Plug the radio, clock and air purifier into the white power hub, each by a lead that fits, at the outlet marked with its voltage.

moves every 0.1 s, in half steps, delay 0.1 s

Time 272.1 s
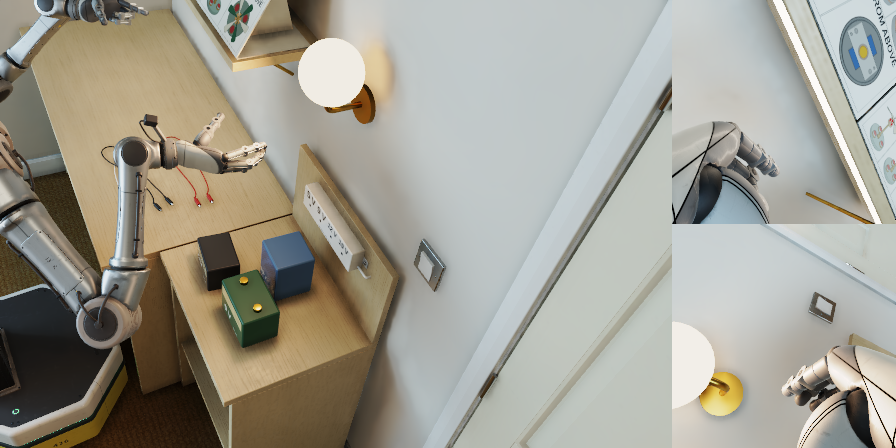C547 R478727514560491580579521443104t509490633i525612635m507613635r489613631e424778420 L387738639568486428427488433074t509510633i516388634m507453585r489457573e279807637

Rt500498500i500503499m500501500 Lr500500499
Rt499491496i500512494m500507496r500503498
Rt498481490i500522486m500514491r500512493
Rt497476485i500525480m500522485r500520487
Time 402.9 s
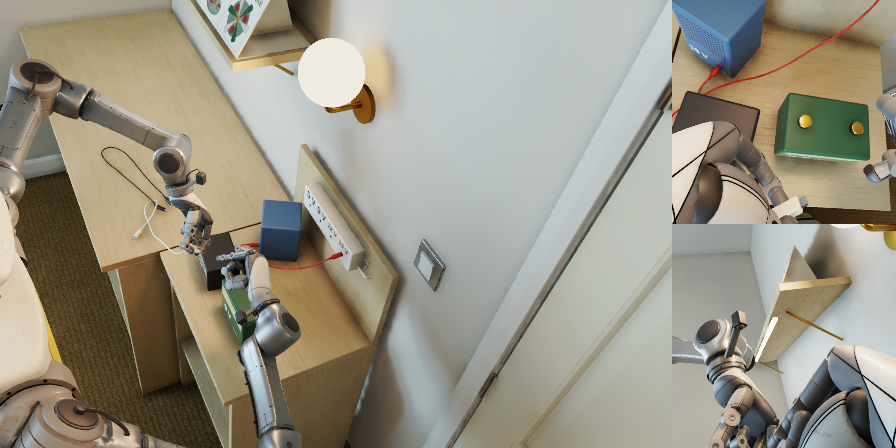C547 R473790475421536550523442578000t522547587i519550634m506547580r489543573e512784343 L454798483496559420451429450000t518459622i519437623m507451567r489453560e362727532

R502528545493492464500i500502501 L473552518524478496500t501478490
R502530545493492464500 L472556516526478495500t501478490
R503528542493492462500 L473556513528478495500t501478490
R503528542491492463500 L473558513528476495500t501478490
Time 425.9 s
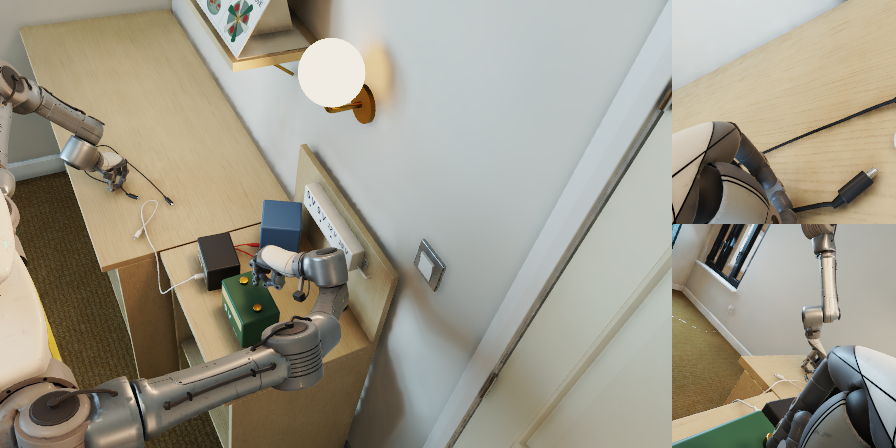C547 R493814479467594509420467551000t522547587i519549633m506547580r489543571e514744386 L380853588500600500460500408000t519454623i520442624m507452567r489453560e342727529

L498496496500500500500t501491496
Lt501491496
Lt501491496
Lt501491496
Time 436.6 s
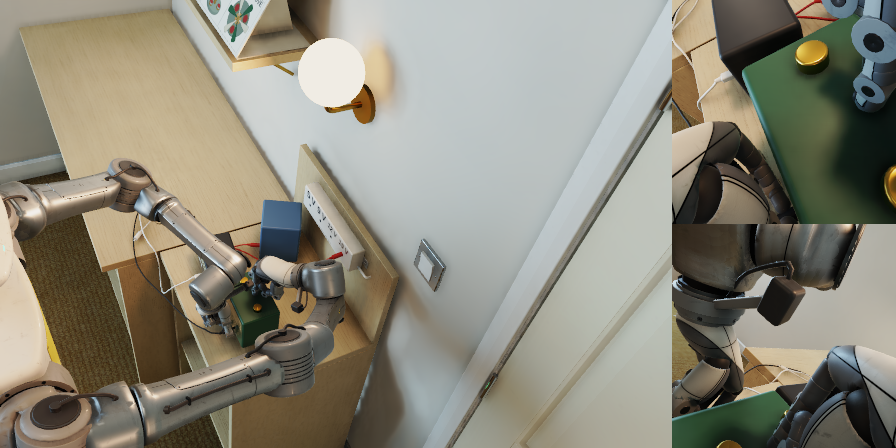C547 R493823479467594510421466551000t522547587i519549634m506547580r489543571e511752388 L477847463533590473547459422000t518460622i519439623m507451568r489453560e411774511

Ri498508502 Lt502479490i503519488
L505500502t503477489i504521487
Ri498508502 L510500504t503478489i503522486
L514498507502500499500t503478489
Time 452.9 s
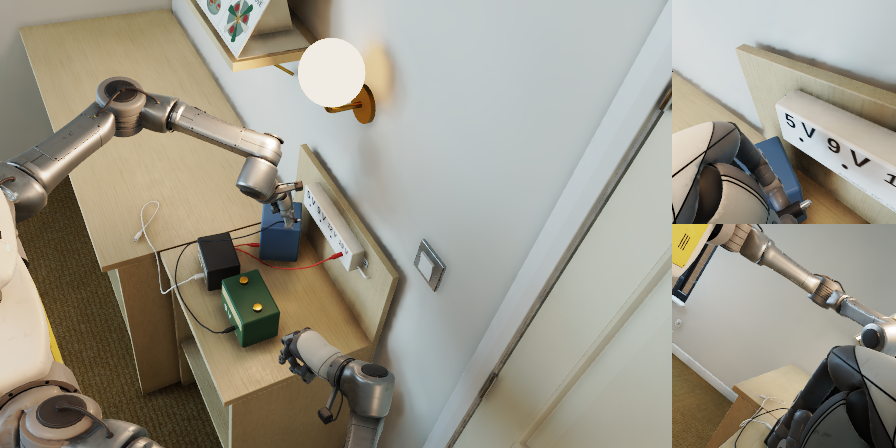C547 R512790411460587530441451564000t522548587i519551634m506547580r489543571e523726308 L511796514536591481499480402000t518459621i519438623m507452568r489454560e411725522

L504498498t502479490
Lt502479490
Lt502479490
Lt502479491
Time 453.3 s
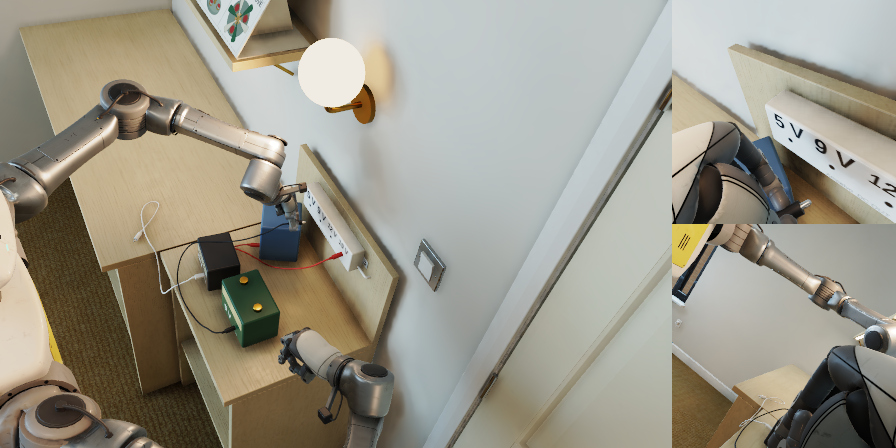C547 R512790411460587530441451564000t522548587i519551634m506547580r489543571e523726308 L514796513537591480499479402000t518459621i519438623m507452568r489454560e413726521

Lt502479491
Lt502479490
L496498502t502479490
Lt502479490
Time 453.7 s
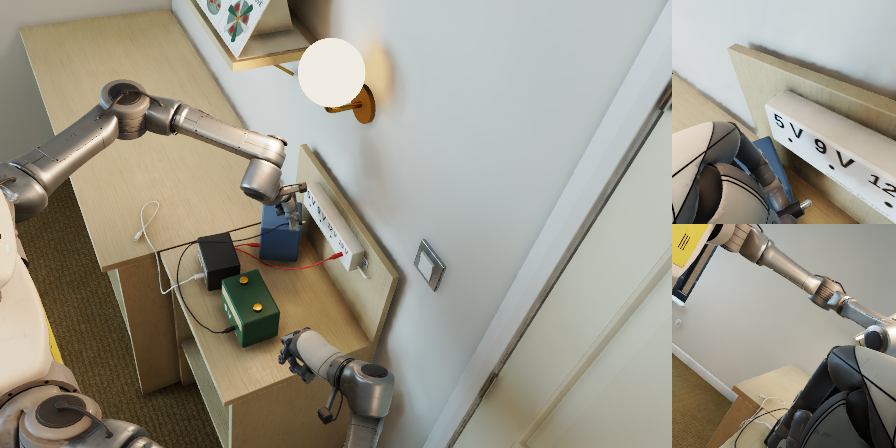C547 R512790411460587530441451564000t522548587i519551634m506547580r489543571e523726308 L514796513537591480499479402000t518459622i519438623m507452568r489454560e413726521

Lt502479490
Lt502479490
Lt502479490
L498500501496494502500t502479490
L503502503488486507500t502479490
L509506505482478510500t502479490
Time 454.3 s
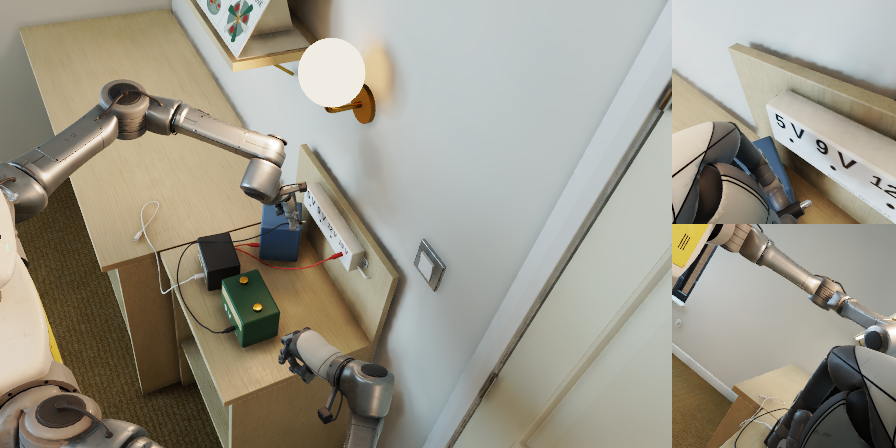C547 R512790411460587530441451564000t522548587i519551634m506547580r489543571e523726308 L514796513537591480501478402000t518459621i519438623m507452568r489454560e414726521

L509508505480476510500t502479490
L509508505480476510500t502479491
L509506505480476509500t502479491
L509506505480476509500t502479490
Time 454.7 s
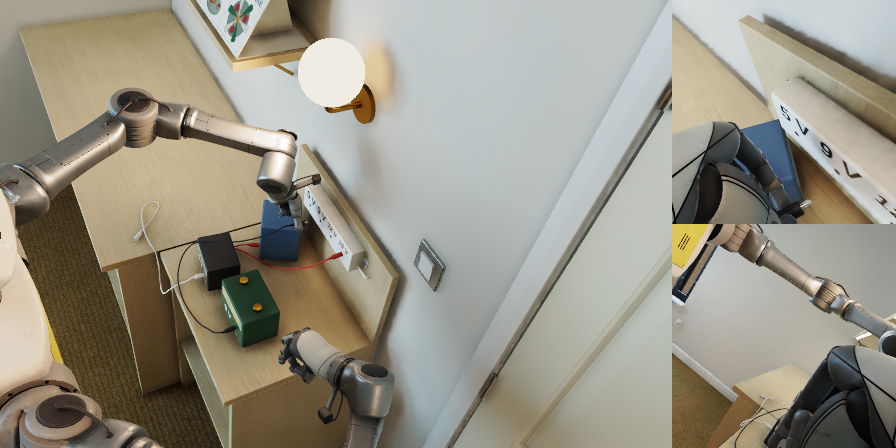C547 R512790411460587530441451564000t522548587i519551634m506547580r489543571e523726308 L517798514534590473519465408000t518459622i519438623m507452568r489454560e419729518

L507506506480476510500t502479490
L509506507480478510500t502479490
L514506507482478508500t502479490
L517506510487484505500t502479490
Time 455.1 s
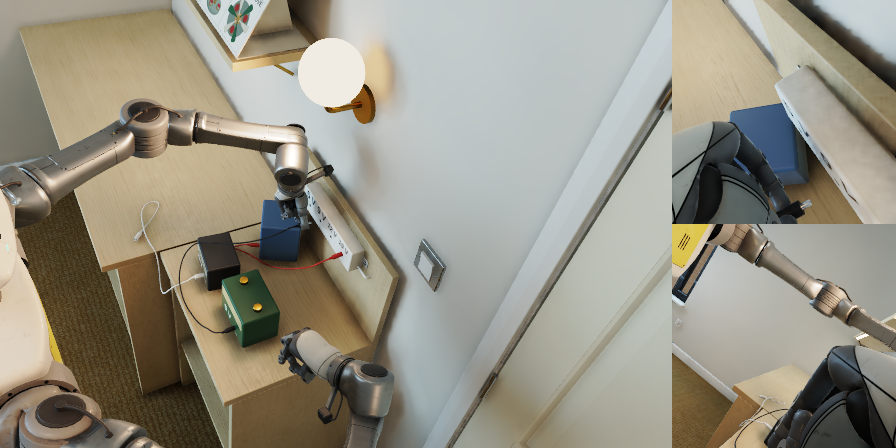C547 R512790411460587530441451564000t522548587i519551634m506547580r489543571e523726308 L519800515533588465537454419000t518459622i519438623m507452568r489454560e425732514

L520502511494492502500t502479490
L515498511t502479490
L506496504t502479490
Lt502479490
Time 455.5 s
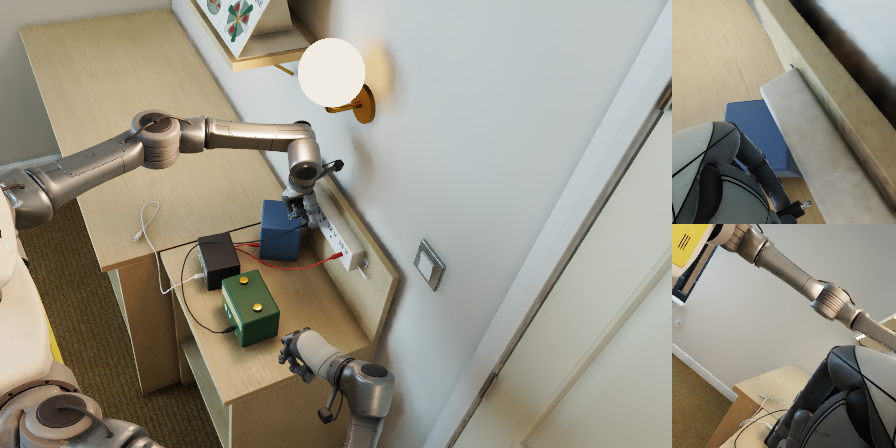C547 R512790411460587530441451564000t522548587i519551634m506547580r489543571e523726308 L523801517533587462545451426000t518459622i519438623m507452568r489454560e432734509

Lt502479490
L496498500500500500500t502479490
L499500503t502479490
L504500505t502479490
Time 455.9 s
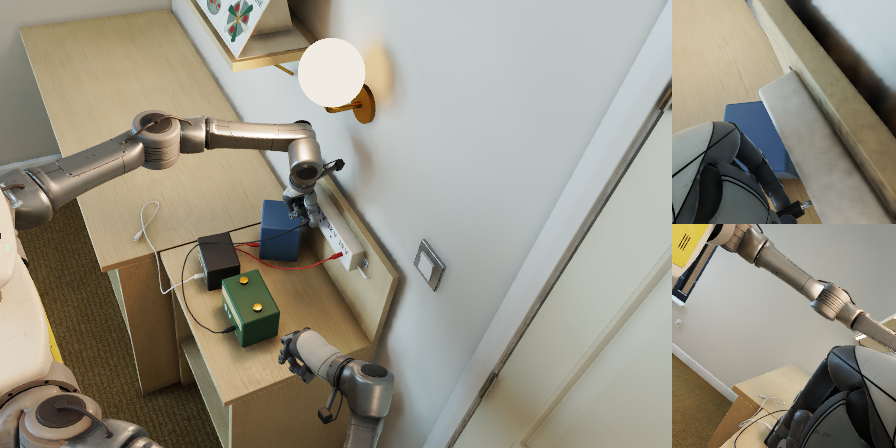C547 R512790411460587530441451564000t522548587i519551634m506547580r489543571e523726308 L524800517533587463545451425000t518459622i519438623m507452568r489454560e432734509

L508498503497500499500t502479490
L508498503t502479490
L504498505t502479490
L502498504502500499500t502479490
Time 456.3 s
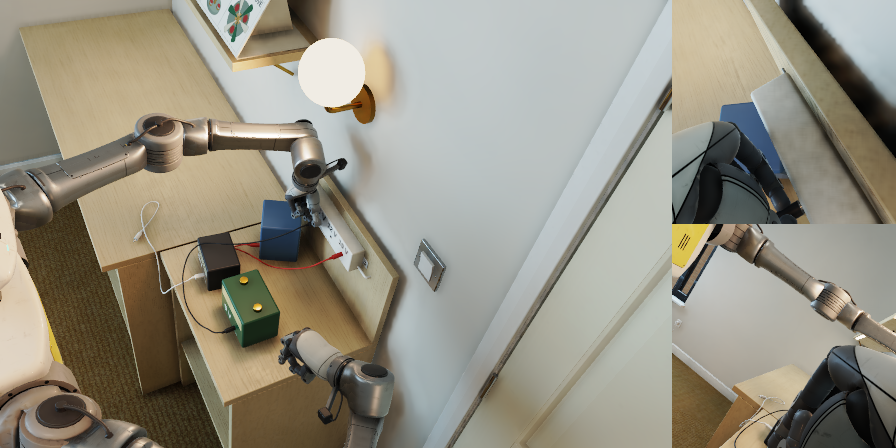C547 R512790411460587530441451564000t522548587i519551634m506547580r489543571e523726308 L525801518533586461545450426000t518459622i519439623m507452568r489454560e434735507

Lt502479490
Lt502479490
Lt502479490
L503498503t502479490
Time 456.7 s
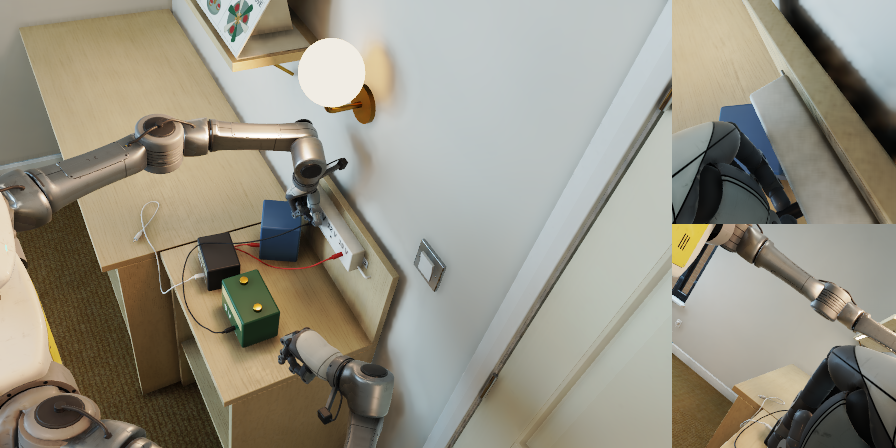C547 R512790411460587530441451564000t522548587i519551634m506547580r489543571e523726308 L526801518533586462545450426000t518459622i519439623m507452568r489454560e434735506

L509498505t502479490
L512498508t502479490
L517498510t502479490
L515500509t502479491
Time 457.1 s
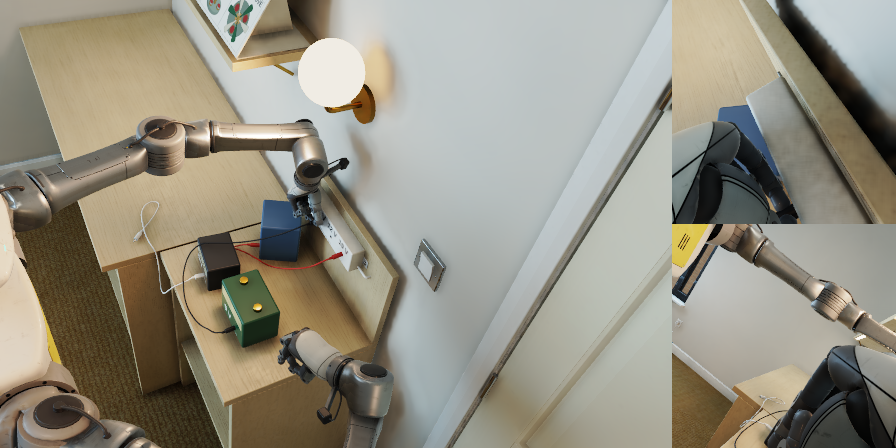C547 R512790411460587530441451564000t522548587i519551634m506547580r489543571e523726308 L527800519533586462545450426000t518459621i519439623m507452568r489454560e436735505

L509498505t502479491
Lt502479490i504520488
Lt502479490
Lt502479490
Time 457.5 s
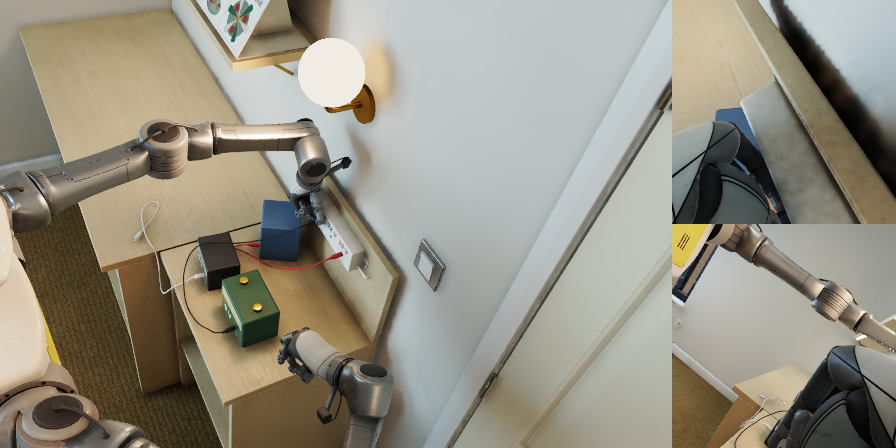C547 R512790411460587530441451564000t522548587i519551634m506547580r489543571e523726308 L528800520533586462545450426000t518459622i519439622m507452568r489454560e438735503

Lt502479490
Lt502479490
L503500503t502479490
L500500500t502479490
L497500497t502479490
L492500497t502479490
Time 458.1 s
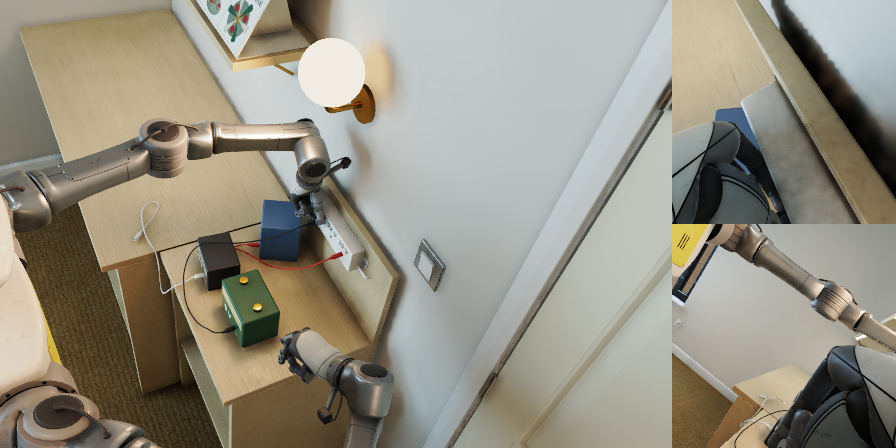C547 R512790411460587530441451564000t522548587i519551634m506547580r489543571e523726308 L528800520533586462545450426000t518459622i520439622m507452568r489454560e437735503

L491500495t502479490
Lt502479490
L494498496t502479490
Lt502479490
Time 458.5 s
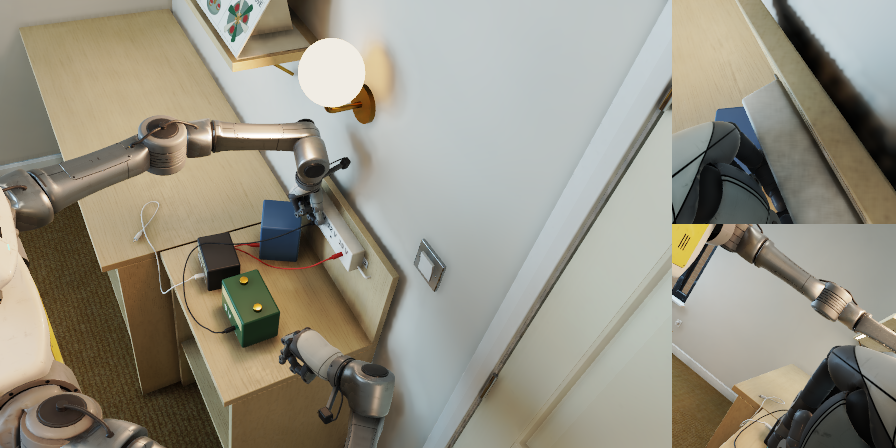C547 R513790411460587530441451564000t522548587i519551634m506547580r489543571e523726308 L527801519533586462545450426000t518459622i520439622m507452568r489454560e436735505

Lt502479490
Lt501489496i501510495
Lt500501500i500501500
Li500499500
hold
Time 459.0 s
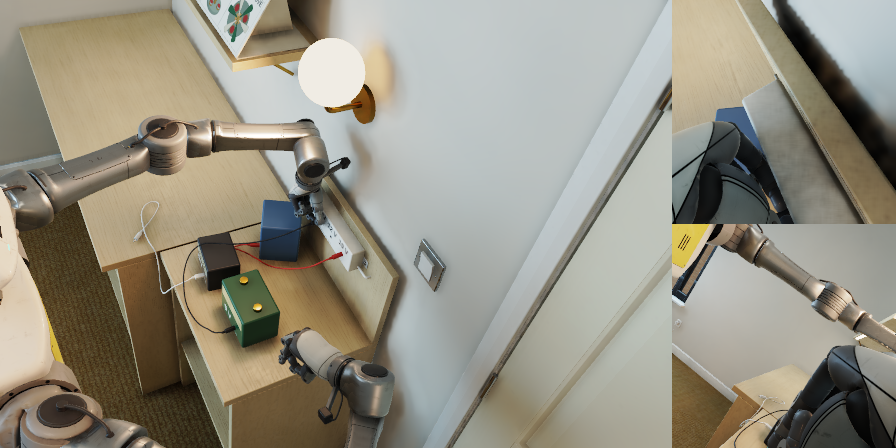C547 R512790411460587530441451564000t522548587i519551634m506547580r489543571e523726308 L527801519533586462545450426000t518460622i519438623m507452568r489454560e436735505

Lt500500499i500499500
Lt500501500
Lt499505500i500496500m500500501r500500501
Lt499509500i499492500m500501506r500502505
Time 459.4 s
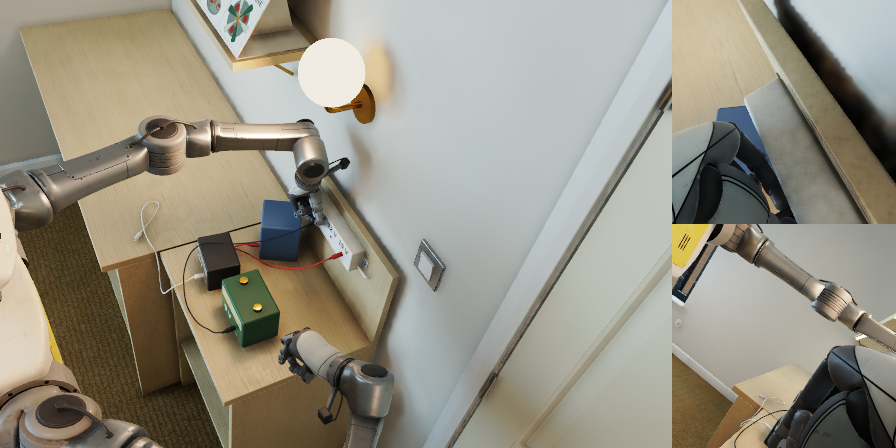C547 R512790411460587530441451564000t522548587i519551634m506547580r489543571e523726308 L527801519533586462545450426001t518461621i519436623m507452568r489454560e435735505

Li498492500m500502508r500503507
Lt499504501i498496501m500502508r500503507
Lt500501501m500500506r500501506
Lm500499504r500500504
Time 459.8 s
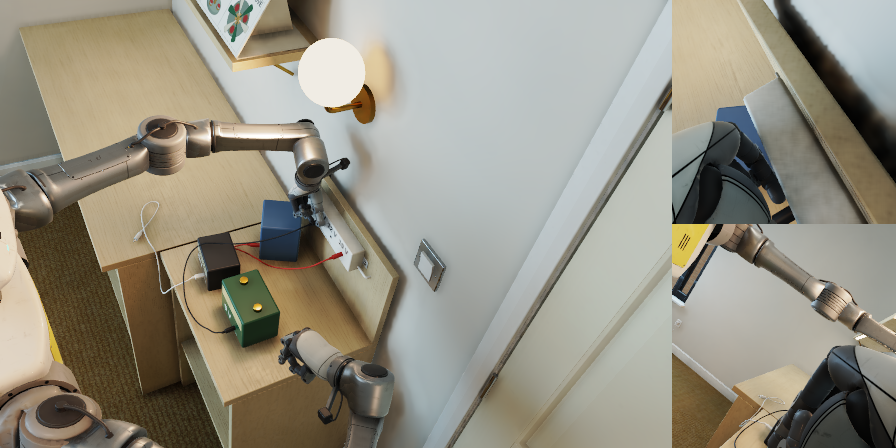C547 R512790411460587530441451564000t522548587i519551634m506547580r489543571e523726308 L527801519533586462545450426012t516469622i518428624m507454576r489457567e435735505

Lm499499503
L498498501
L499498503r500500501
L498498501
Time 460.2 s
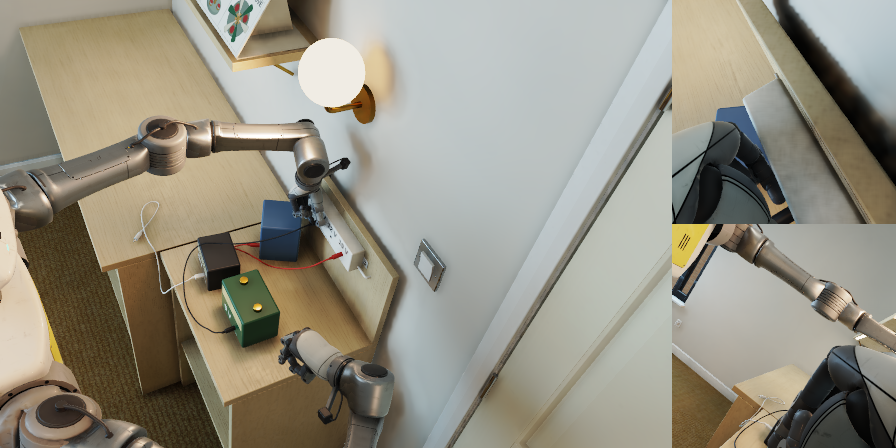C547 R512790411460587530441451564000t522548587i519551634m506547580r489543571e523726308 L527801519533586462545450426013t516469622i518429624m506453580r489457571e436735505

hold
hold
L487488499
L472468501
L456458503500494500500
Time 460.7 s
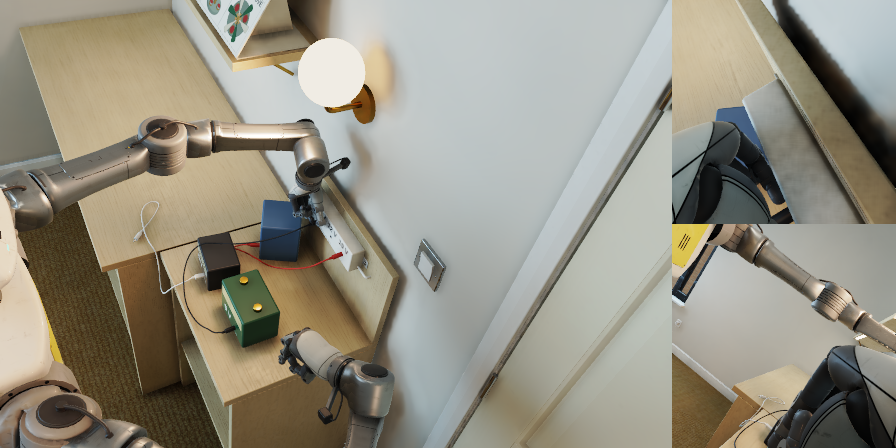C547 R512790411460587530441451564000t522548587i519551634m506547580r489543571e523726308 L527800519533586462545450426013t516469622i518429624m506453580r489457571e435734506

L441460505501486502500
L431476507500472504500
L425500508500452506500
L423518508504440509500
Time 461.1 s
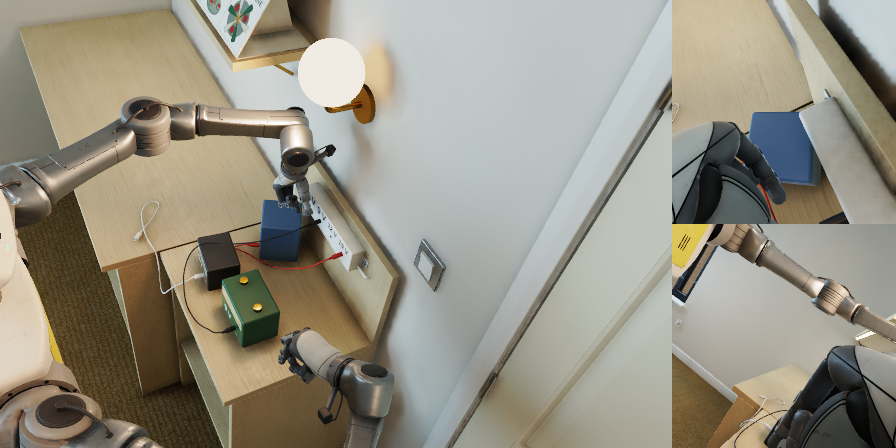C547 R512790411460587530441451564000t522548587i519551634m506547580r489543571e523726308 L516793520537587467553451431013t516469622i518429624m506453580r489457571e424729514

L425526508504436509500
L425528508502436510500
L423528508502436510500
L424528510502434510500
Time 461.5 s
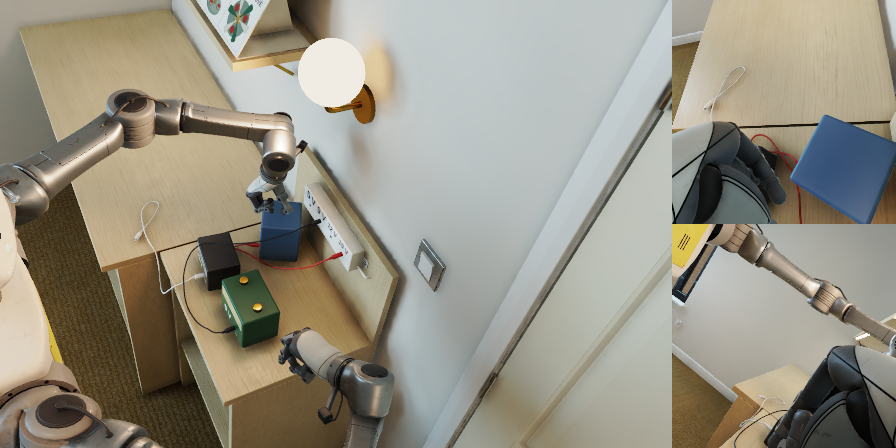C547 R512790411460587530441451564000t522548587i519551634m506547580r489543571e523726308 L501798523542590488581456461013t516469622i518429624m506453580r489457571e416730520

L426530510500434511500
L428528509500436511500
L428528509498434512500
L428528509496434510500
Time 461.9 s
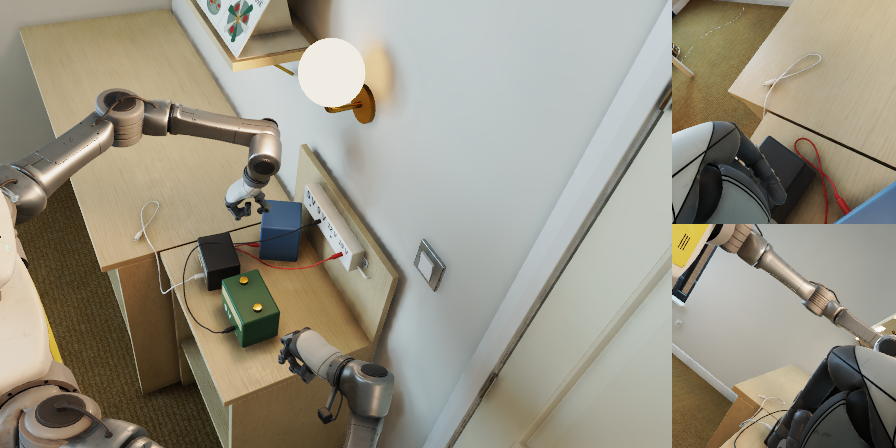C547 R512790411460587530441451564000t522548587i519551634m506547580r489543571e523726308 L485804526537592509593462503013t516469622i518429624m506453580r489457571e408734524

L429528511495436509500
L429528512495436509500
L429528512495434509500
L429528512492434508500
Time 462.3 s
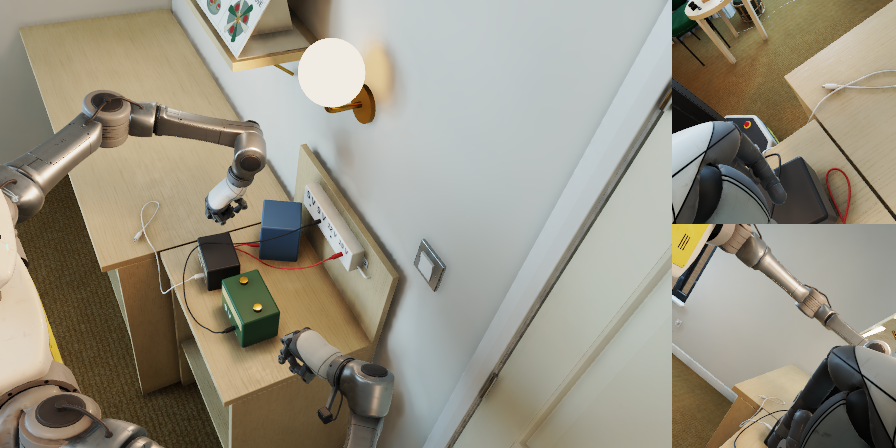C547 R512790411460587530441451564000t522548587i519551634m506547580r489543571e523726308 L470810529524595521582469548013t516469622i518429624m506453580r489457571e399739527

L429528512492436508500
L430528514492436508500
L430526514492436506500
L430526514492436506500
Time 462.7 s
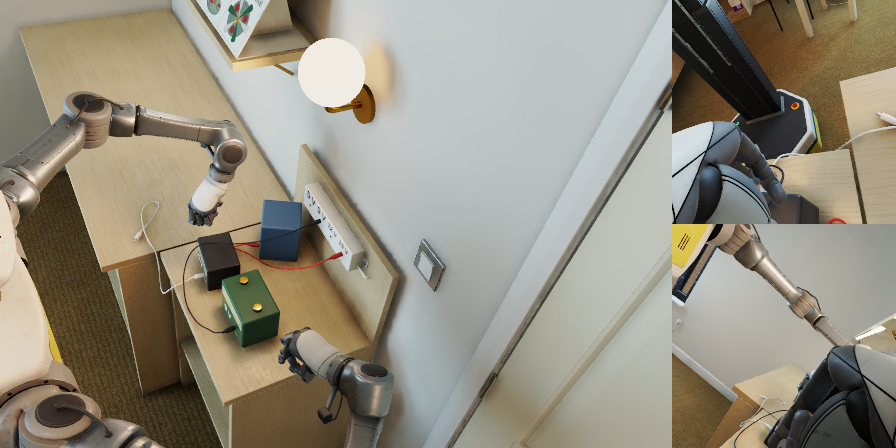C547 R512790411460587530441451564000t522548587i519551634m506547580r489543571e523726308 L454816532506597524551476582013t516469622i518429624m506453580r489457571e386743530

L430526514492436506500
L428528515493436503500
L430528514492438501500
L428526515491436499500
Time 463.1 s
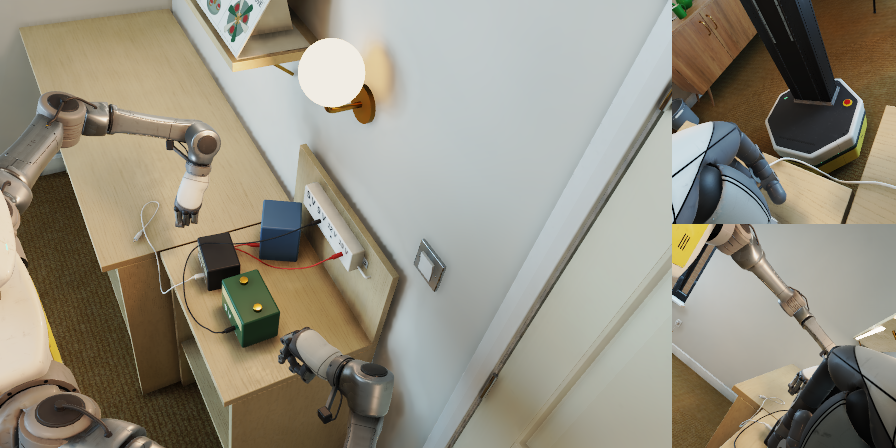C547 R512790411460587530441451564000t522548587i519551634m506547580r489543571e523726308 L439822535492598518507482598013t516469622i518429624m506453580r489457571e370746531

L428526515491436499500
L428526515492438497500
L427526513491436495500
L426526516491436495500
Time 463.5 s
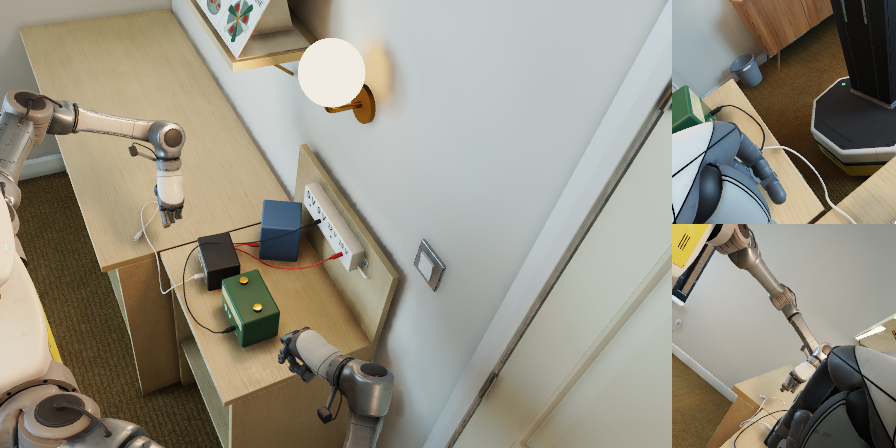C547 R512790411460587530441451564000t522548587i519551634m506547580r489543571e523726308 L423828538486599506461488591013t516469622i518429624m506453580r489457571e351746530

L426528516493436494500
L426528514493436494500
L426528514493436494500
L433524511493444494500
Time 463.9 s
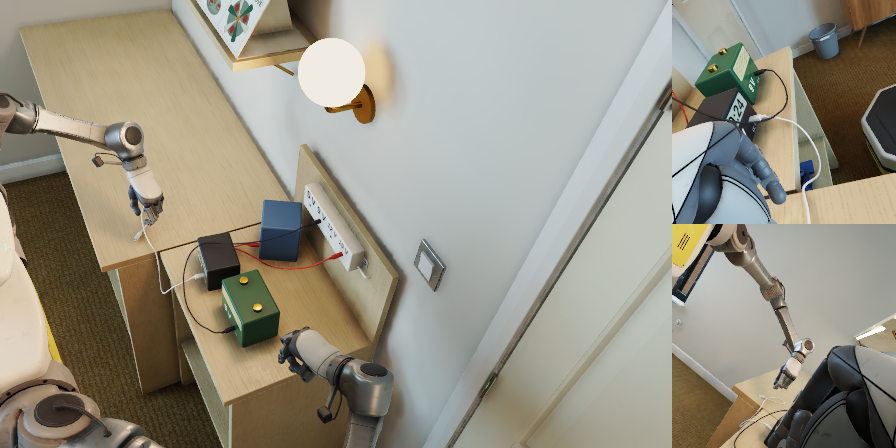C547 R512790412460587530441451564000t522548587i519551634m506547580r489543571e523726308 L408834541489599494422495562013t516469622i518429624m506453580r489457571e332742525

L445520508496454495500
L463514505498468496500
L483506501
hold
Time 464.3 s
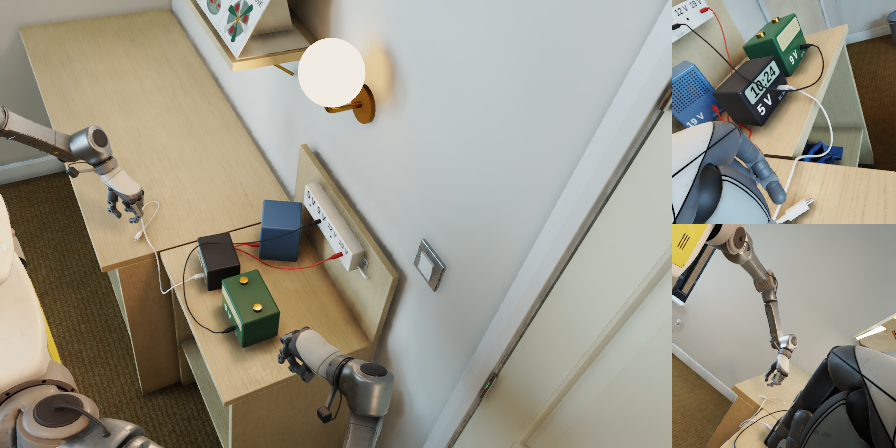C547 R512790411460587530441451564000t522548587i519551634m506547580r489543571e523726308 L397839543495599487405499532013t516469622i518429624m506453580r489457571e321739520

hold
hold
hold
hold
L502496495
